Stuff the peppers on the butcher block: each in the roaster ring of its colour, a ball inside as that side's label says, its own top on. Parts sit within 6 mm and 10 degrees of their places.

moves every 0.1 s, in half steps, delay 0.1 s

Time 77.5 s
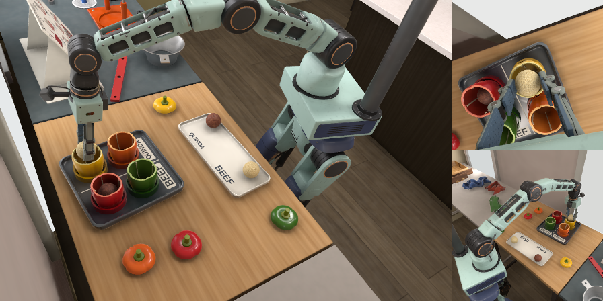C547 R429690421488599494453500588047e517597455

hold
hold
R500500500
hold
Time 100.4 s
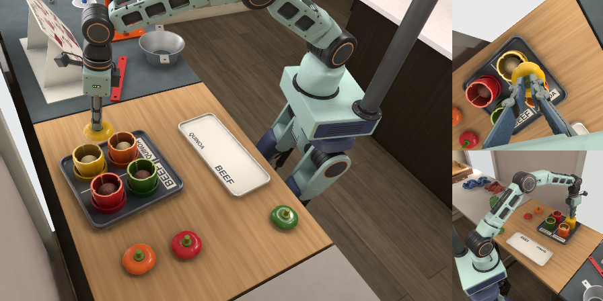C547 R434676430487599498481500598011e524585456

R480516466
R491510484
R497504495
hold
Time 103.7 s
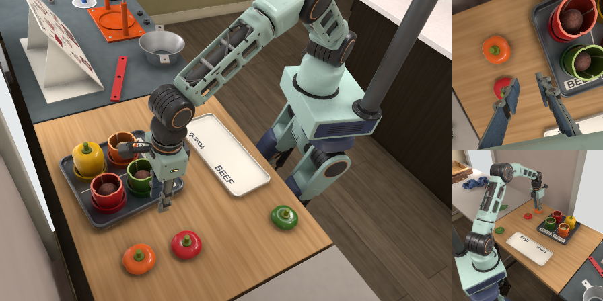C547 R485685379492600496451499587036e549577434

R564530453500488498500
R550528462498492498500
R531524475498494498500
R512514490
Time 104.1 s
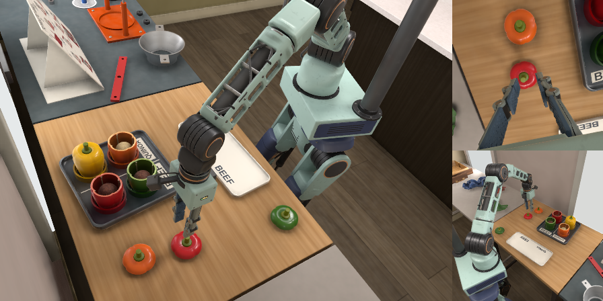C547 R500692369494600496443500582036e554579429

hold
hold
hold
R500520500
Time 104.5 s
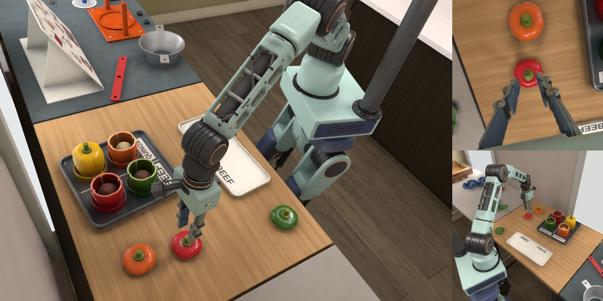C547 R501694367494600495442500582036e554580428

R500540500
R500550500
R500544500500500500474
R500530500
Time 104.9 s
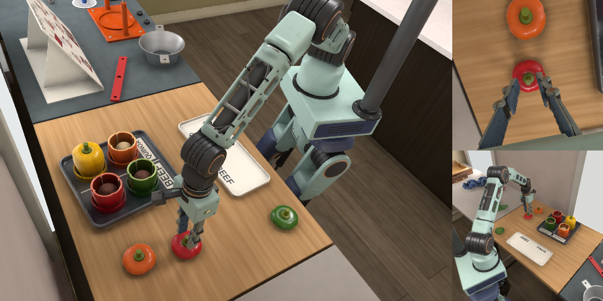C547 R501702367495600496442500582035e553583427

R498514500
hold
R500500500
hold
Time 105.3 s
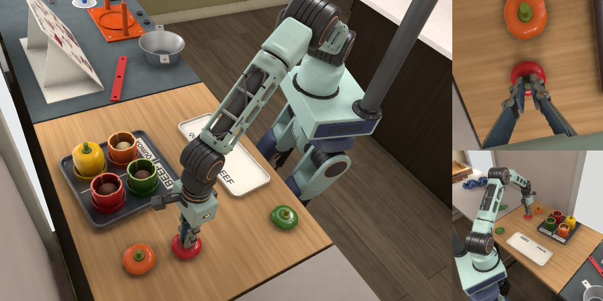C547 R501705367495600496442500582012e552585425

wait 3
R498482502
R491464504
R471450515500502500500
R450446527
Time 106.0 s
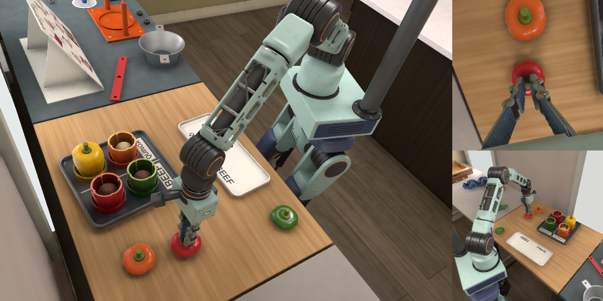C547 R500701368494600495442500582012e552583427

R434448537
R425452541500502500500
R421456542
R419460544500502500500
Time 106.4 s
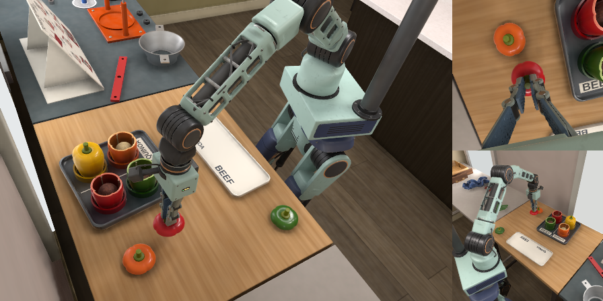C547 R487690375494600496443501582012e547580433

R416464546
R416468546500502500500
R416472546
R419474544502502500500
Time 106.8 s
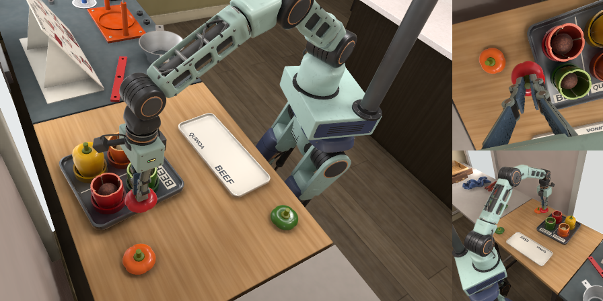C547 R468682385495600495444501583012e538583438

R423480543
R428488538500502502500
R446500529
R466510518
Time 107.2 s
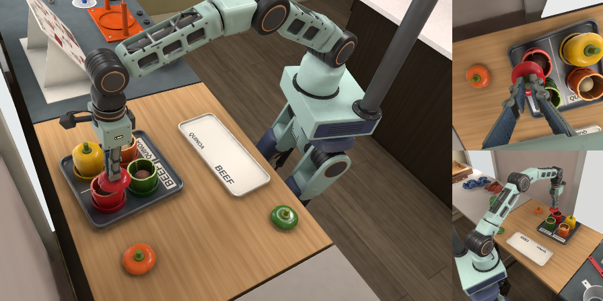C547 R451677394495600496446500584012e528590443

R484508507
hold
hold
hold
